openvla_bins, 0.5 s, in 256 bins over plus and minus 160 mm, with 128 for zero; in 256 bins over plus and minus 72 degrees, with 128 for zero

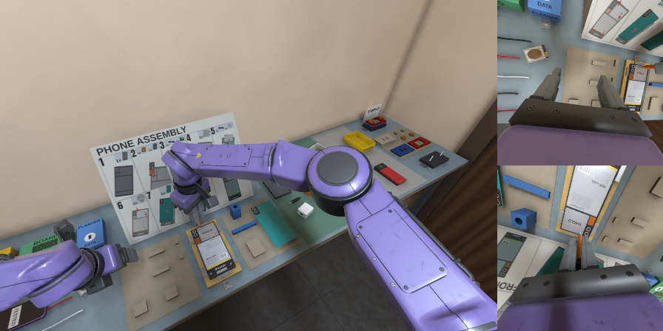R -148 143 677, 0 75 67, -53 56 -63, 11. L -309 230 554, -8 33 94, 89 -40 22, 70. Base. Camera 1450, 0 -75 -66

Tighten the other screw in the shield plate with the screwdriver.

128 126 128 128 61 68 0 128 128 128 128 128 128 189 128 128 128
